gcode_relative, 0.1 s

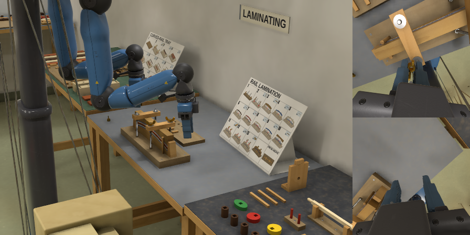R 336 -431 197, 8 -6 -99, -60 -80 1, 44. L 318 -19 178, 3 -3 -100, -56 -83 1, 15. Base. Camera -539 -1961 935, 44 82 -36, 88 -47 1

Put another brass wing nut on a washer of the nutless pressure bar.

T2 G91 G1 X-3.2 Y-2.9 Z-5.4 A0.2 B0.4 C0.2 S0.1
